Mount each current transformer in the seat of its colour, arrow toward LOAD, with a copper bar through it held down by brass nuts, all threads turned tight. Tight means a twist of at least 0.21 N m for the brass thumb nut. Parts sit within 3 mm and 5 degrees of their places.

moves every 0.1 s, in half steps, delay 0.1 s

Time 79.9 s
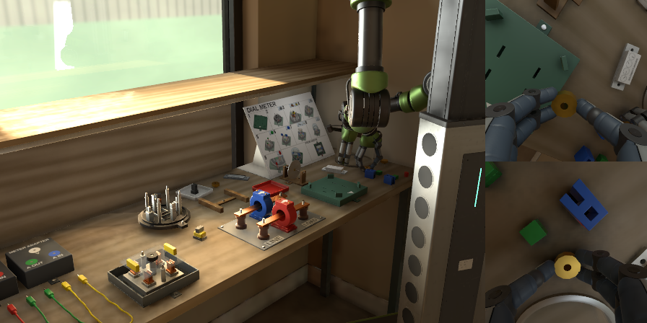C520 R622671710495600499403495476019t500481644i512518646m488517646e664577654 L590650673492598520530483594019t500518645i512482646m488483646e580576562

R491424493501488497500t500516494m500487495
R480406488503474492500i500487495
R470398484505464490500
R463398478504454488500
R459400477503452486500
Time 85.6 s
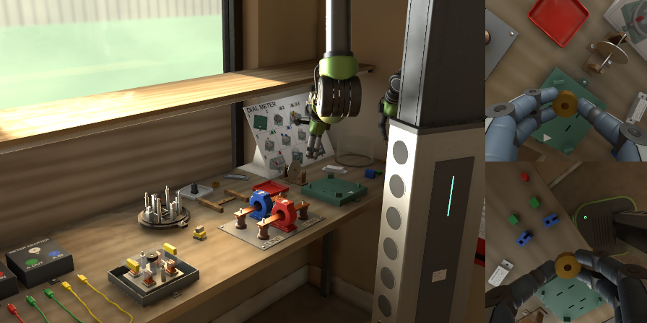C520 R624630667501600497525497403019t500482644i512518646m488517646e687563589 L555638652490598519523484596019t500519645i512483646m488484646e556564544

B486567521
B486568522
B486566521
B487564521
B488560520
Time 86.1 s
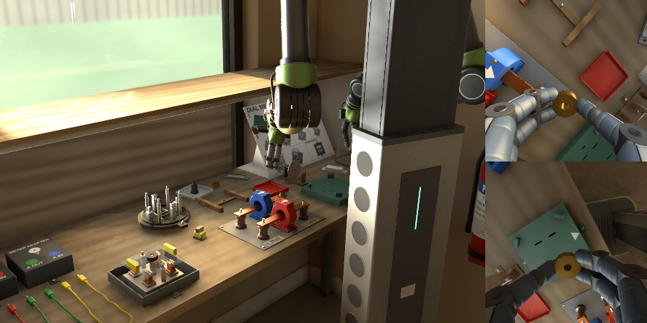C520 R586630648502600498532497405019t500482644i512518646m488517646e656563575 L518638628489598518515483597019t500519645i512483646m488484646e528564520

B489556518
B490549516
Rm500486494 B491543514
B493535511
B495527508
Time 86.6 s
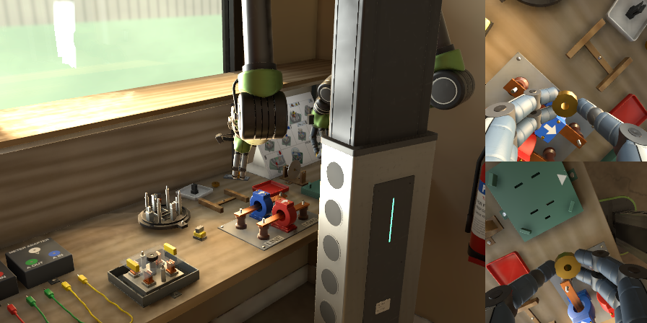C520 R559630631502600498538497408019t500482644i512518646m488517646e632563563 L492638608488598518509483598019t500519645i512483646m488484646e508564499

B497517505
B499508503
hold
hold
hold
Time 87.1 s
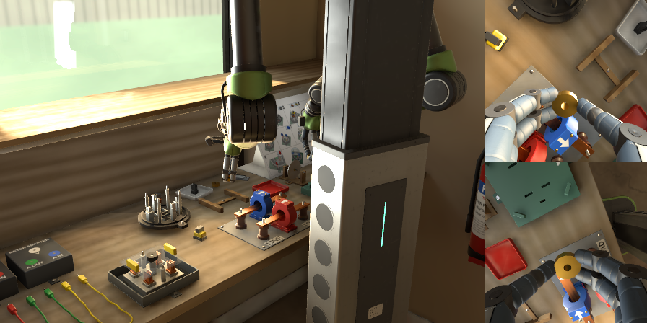C520 R553630628502600498539497408019t500481644i512518646m488517646e625563558 L487638603488598518508483598019t500519645i512483646m488484646e502564493

hold
hold
R489510478500484500500 L501506485496502495500
R484524459500470500500 L506512476490504491500
R480536443499456498500 L509518469485506489500
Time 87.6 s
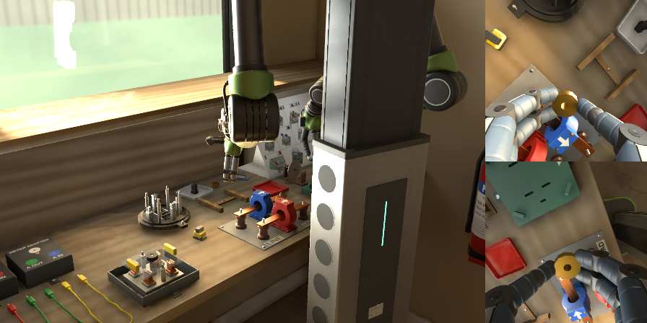C520 R552631627502600498542497409019t500481644i512518646m488517646e626563559 L487638602489598517508484598019t500519645i512483646m488484646e502564493

R477540436497450499500 L512520465484508487500
R476542434497448499500 L511522463483508485500
R476542432498448501500 L513524461483506485500
R473544431498448501500 L515524462482504488500
R474546433498450501500 L520524462481500490500
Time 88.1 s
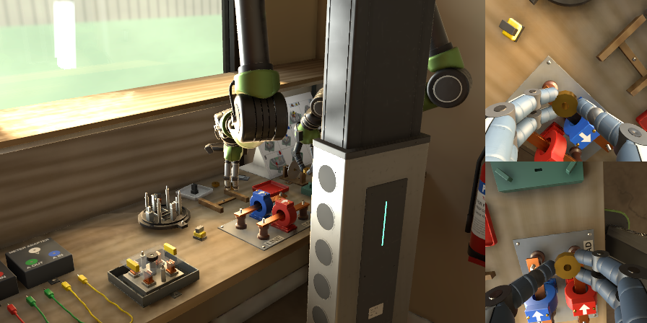C520 R548639614504600498570496428019t500481644i512518646m488517646e632562563 L489643595498600506512494599019t500519645i512483646m488484646e506564493

R477552440497454499500 L526530468481494495500
R482554449497460499500 L530536473483488500500
R489542466 L526530484488488502500
R493526481498486501500
R497510493
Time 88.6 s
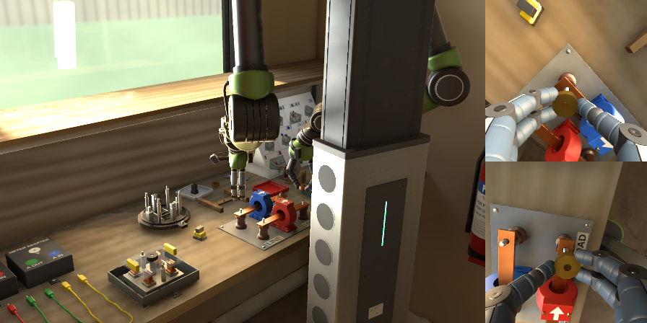C520 R544648604505600498586495450019t500481644i512518646m488517646e634563571 L494649589500600495507505600019t500519645i512483646m488484646e502564494

R499502496
hold
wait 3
L500500500
L501500502
hold
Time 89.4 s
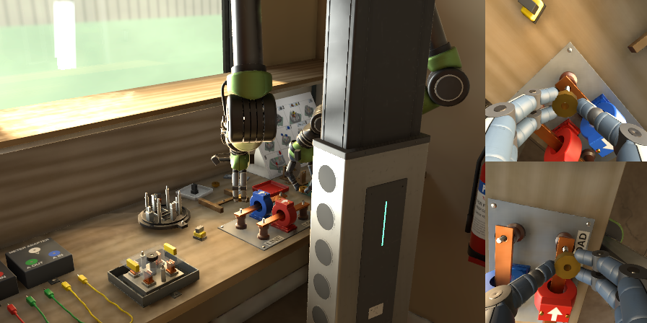C520 R544649604505600498587495451019t500481644i512518646m488517646e633563571 L495649589500600494506506600019t500519645i512483646m488484646e501564494

hold
hold
R500514500 L502512499
R503526501 L502526499
R503534501 L502534499
R503534501 L502534499
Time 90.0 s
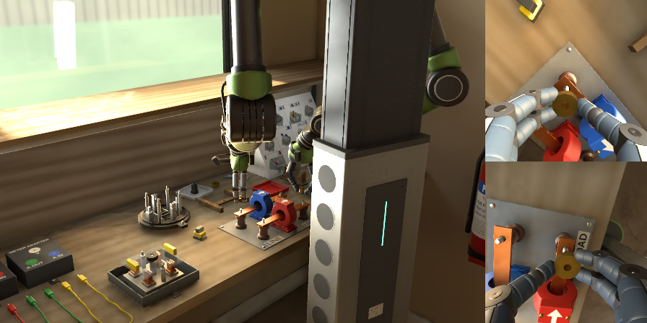C520 R544651604505600498587495451019t500481644i512518646m488517646e633563571 L495651590500600494506506600019t500519645i512483646m488484646e501565494

R502530499 L502528499
R500526500 L500524500
R500522500 L500522500
R500520500 L500520500
R500514500
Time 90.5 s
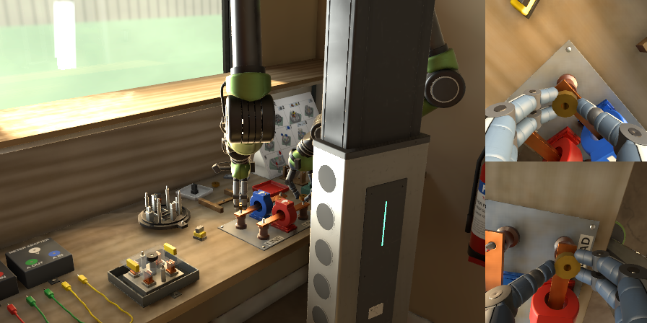C520 R544656604505600498587495451019t500481644i512518646m488517646e631564571 L495656590500600494506506600018t500519645i512482646m488484646e501565496

L500508500
hold
hold
hold
hold
R500500500500514500500 L500502500500516500500
